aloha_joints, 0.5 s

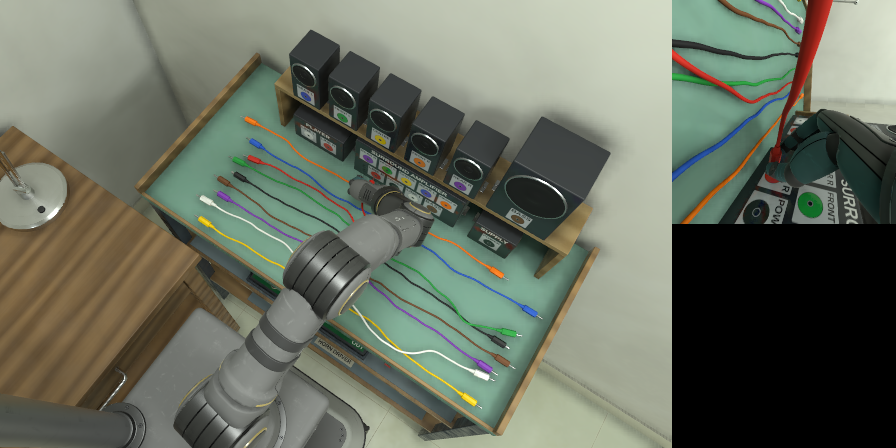R joints 8 47 1 96 -99 -50 -6, 573 77 38, 63 16 -76, -19 98 5, 4, tips 12 26 104, 14 48 106, 6 38 54. Torso joints 588. Base. Camera 111 -148 1062, 32 21 -92, 56 -83 0
[0.141, 0.827, 0.009, 1.672, -1.724, -0.880, -0.099, 0.05, 0.012, 0.026, 0.104, 0.014, 0.048, 0.106, 0.006, 0.038, 0.054, 0.588, 0.000, 0.000, 0.000]

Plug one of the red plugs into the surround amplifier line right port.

[0.154, 0.787, 0.027, 1.749, -1.663, -0.851, -0.161, 0.00, 0.014, 0.032, 0.103, 0.014, 0.042, 0.104, 0.006, 0.038, 0.054, 0.588, 0.000, 0.000, 0.000]
